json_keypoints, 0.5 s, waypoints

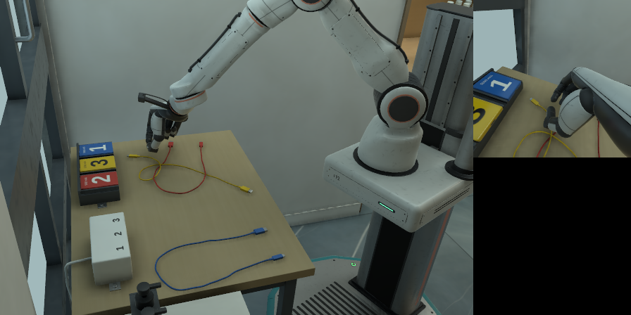R 470 -561 39, 31 -15 -94, -42 -91 0, 4, tips 24 48 155, 25 85 157, 9 61 105, -14 57 94, -30 56 84. Base. Camera 1056 572 773, -55 -66 -52, -78 62 4
{"arm": {"points": [433.3, -543.6, 151.5, 475.0, -550.4, 38.6, 465.1, -571.7, 38.7], "thumb": [24.3, 48.4, 154.6], "index": [25.3, 85.0, 157.1], "middle": [8.9, 61.4, 105.1], "ring": [-13.9, 56.6, 93.9], "little": [-30.1, 55.5, 84.4]}, "base": [0.0, 0.0, 0.000]}

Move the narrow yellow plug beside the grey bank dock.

{"arm": {"points": [438.5, -540.0, 160.3, 480.2, -551.8, 47.8, 467.8, -571.8, 47.8], "thumb": [24.3, 48.3, 155.1], "index": [25.1, 85.2, 156.4], "middle": [8.8, 61.7, 105.4], "ring": [-13.9, 56.7, 93.4], "little": [-29.7, 55.6, 84.6]}, "base": [0.0, 0.3, 0.000]}
